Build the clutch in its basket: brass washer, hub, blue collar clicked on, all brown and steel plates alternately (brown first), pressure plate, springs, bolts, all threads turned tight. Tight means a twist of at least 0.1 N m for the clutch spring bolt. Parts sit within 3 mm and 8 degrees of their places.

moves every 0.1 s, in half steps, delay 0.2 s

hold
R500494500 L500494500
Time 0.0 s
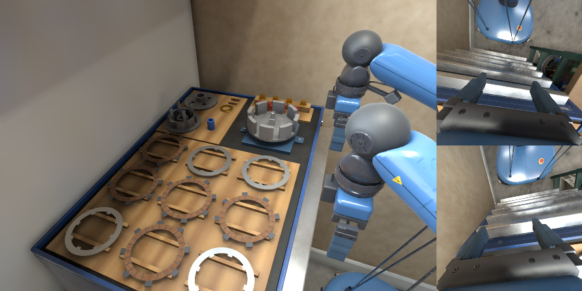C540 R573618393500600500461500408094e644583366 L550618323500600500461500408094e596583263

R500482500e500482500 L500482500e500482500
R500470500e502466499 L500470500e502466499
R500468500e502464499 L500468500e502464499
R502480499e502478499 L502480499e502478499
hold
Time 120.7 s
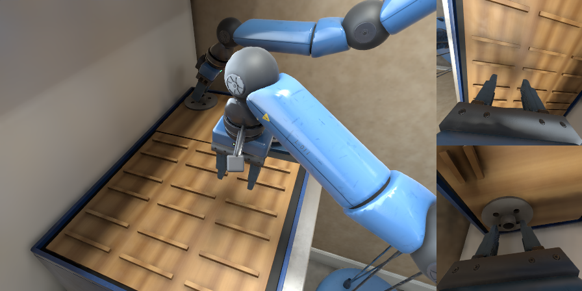C540 R479613449454587520461501408046e576550402 L504603345490599509408487538051e564577291

R501500499500500500475
hold
hold
R500498500
hold
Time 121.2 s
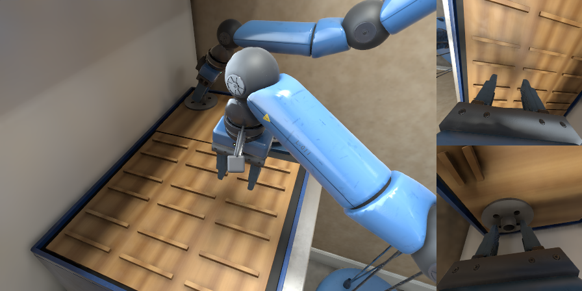C540 R479613449454587520461500408039e577550402 L504603345490599509408487538051e565577291

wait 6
R500496500
hold
hold
hold
R501494499
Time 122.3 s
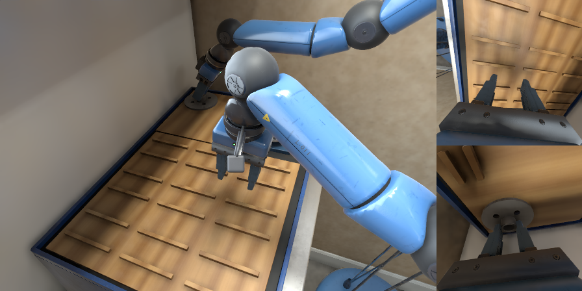C540 R479613449454587520461500408031e576550402 L504603345490599509408487538051e565577291

R504488496
R513478487
R523472478
R539464465
R551460453
R560456444
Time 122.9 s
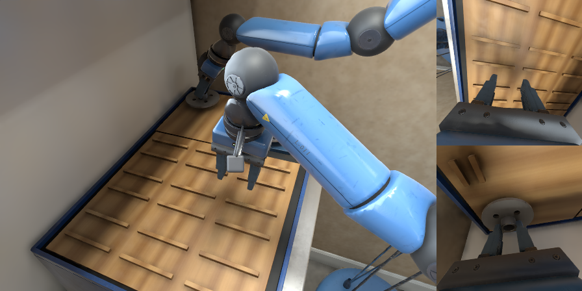C540 R482609447454587520461500408031e580555400 L504603345490599509408487538051e565577291

R564454440
R566454439
R566456439
R566458439
R567462437
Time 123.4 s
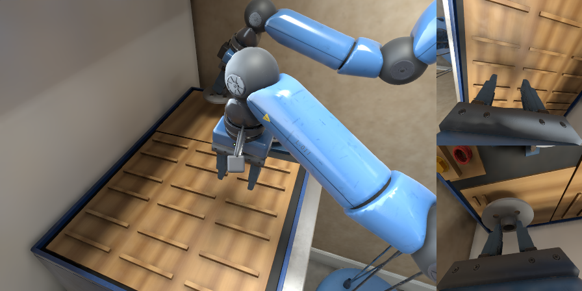C540 R498597432454587520461501408031e596567390 L504603345490599509408487538051e565577291

R570470434
R572478433
R569488436
R563496441
R551500453
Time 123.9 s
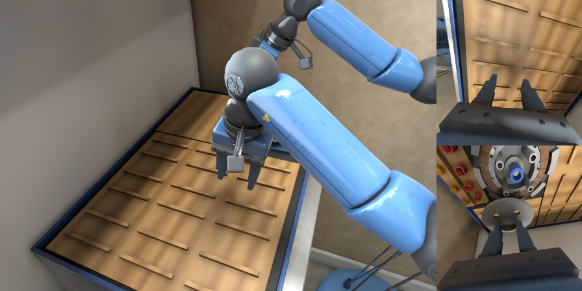C540 R517588414454587520461500408031e611574380 L504603345490599509408487538051e565577291

R537504464
R521504479
R509504492
hold
R500502497
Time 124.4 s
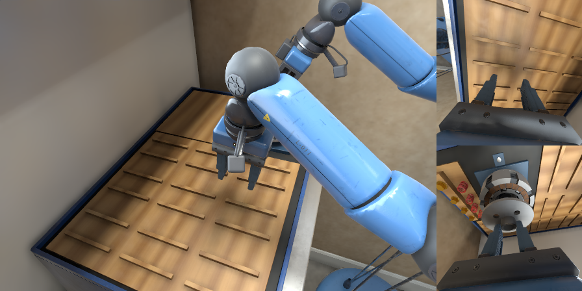C540 R529588403454587520461501408031e623577375 L504603345490599509409487538051e565577291

hold
R501498499
hold
hold
hold
R500502500
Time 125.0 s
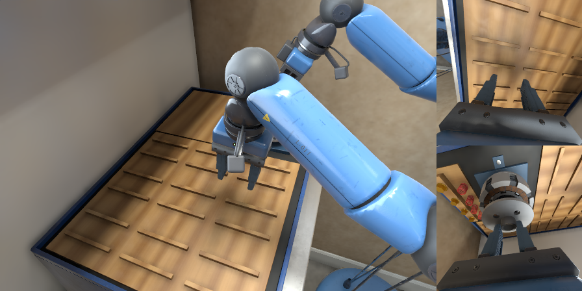C540 R529588402454587520461500408031e624577375 L504603345490599509409487538051e565577291

R500506500
R503508500
R503510500
R501510499
R500510500
R500510500
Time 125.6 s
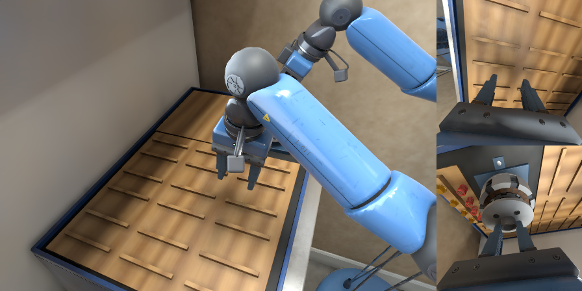C540 R530590402454587520461500408031e625577375 L504603345490599509408487538051e565577291

R501510499
R501510499
R500510500
R500510500
R500508500
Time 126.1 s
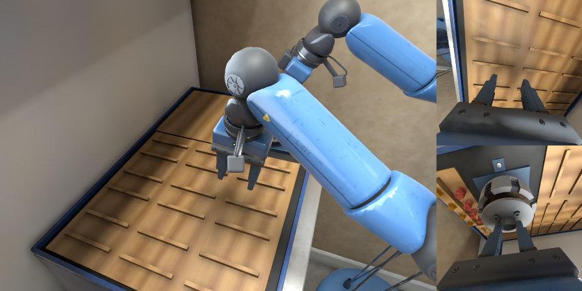C540 R530593402454587520461500408031e627577375 L504603345490599509408487538051e565577291

R500508500
R501510499
R501510499
R501506499
hold
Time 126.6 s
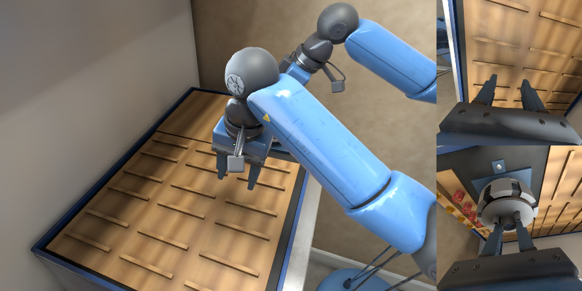C540 R529597402454587520461500408031e628577374 L504603345490599509408487538051e565577291

hold
R500500500500500500510
R500500500500500500508
hold
hold
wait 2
